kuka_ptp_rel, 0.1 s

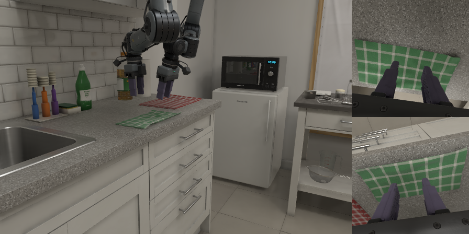R joints 17 9 -116 98 49 -89 70, 100 51 1023, 24 -2 -97, 5 100 0, 42. L joints -15 9 -38 104 -8 -90 -137, 236 45 1024, -7 0 -100, -5 -100 0, 42. Torso joints 772. Base. Camera -479 1092 1220, 43 -87 -24, -89 -45 1

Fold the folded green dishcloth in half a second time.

R: PTP_REL {A1 -0.63, A2 0.15, A3 0.63, A4 -0.60, A5 -0.28, A6 0.72, A7 -0.33}
L: PTP_REL {A1 0.03, A2 0.08, A3 -0.08, A4 -0.46, A5 -0.01, A6 0.47, A7 0.11}
